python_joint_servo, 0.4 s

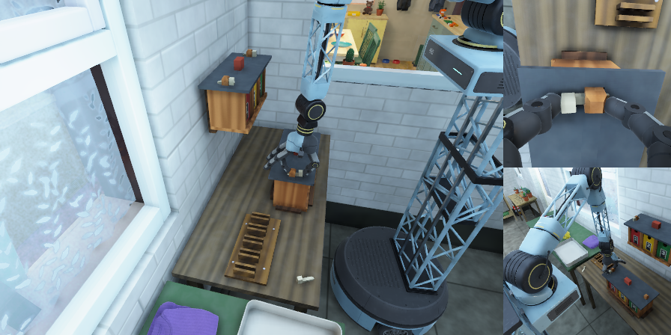R joints -16 65 -2 112 -9 -2 31, 608 127 212, 9 -1 -100, 99 -13 9, 46, tips 0 -40 174, 30 114 166, 0 29 176, -30 116 164. Torso joints 935. Base. Camera 675 1053 923, 9 -79 -61, -99 -12 0
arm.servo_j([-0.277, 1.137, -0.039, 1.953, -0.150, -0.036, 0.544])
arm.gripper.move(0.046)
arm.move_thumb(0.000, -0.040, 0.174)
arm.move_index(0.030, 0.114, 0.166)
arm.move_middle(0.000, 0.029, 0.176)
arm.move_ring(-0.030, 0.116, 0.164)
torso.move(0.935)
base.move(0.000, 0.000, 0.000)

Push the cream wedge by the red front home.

arm.servo_j([-0.320, 1.144, -0.076, 1.969, -0.131, -0.101, 0.554])
arm.gripper.move(0.020)
arm.move_thumb(0.000, -0.011, 0.166)
arm.move_index(0.030, 0.104, 0.172)
arm.move_middle(0.000, -0.015, 0.158)
arm.move_ring(-0.030, 0.103, 0.172)
